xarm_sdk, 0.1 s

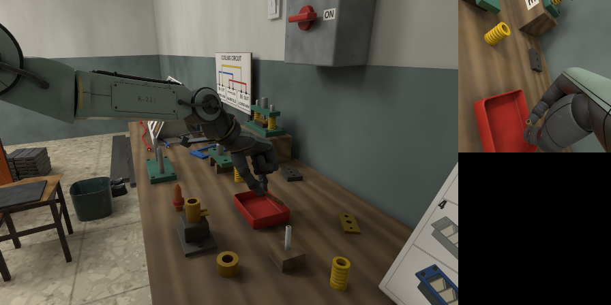R 664 355 70, 31 -26 -91, 64 77 0, 0, tips 19 43 148, 22 67 150, 8 54 78, -13 51 69. Camera 562 -252 396, 4 93 -35, 100 -5 -3
arm.set_servo_cartesian([663.7, 354.7, 70.2, -180.0, 24.0, 140.2])
arm.set_gripper_position(0)
arm.move_thumb(18.9, 42.7, 148.1)
arm.move_index(22.0, 67.1, 149.9)
arm.move_middle(8.3, 53.8, 77.9)
arm.move_ring(-13.3, 51.2, 69.5)

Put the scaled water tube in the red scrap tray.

arm.set_servo_cartesian([665.6, 354.9, 48.2, -180.1, 23.9, 140.2])
arm.move_thumb(19.0, 48.5, 146.3)
arm.move_index(22.6, 60.5, 148.2)
arm.move_middle(8.3, 53.3, 78.1)
arm.move_ring(-13.3, 51.3, 69.5)
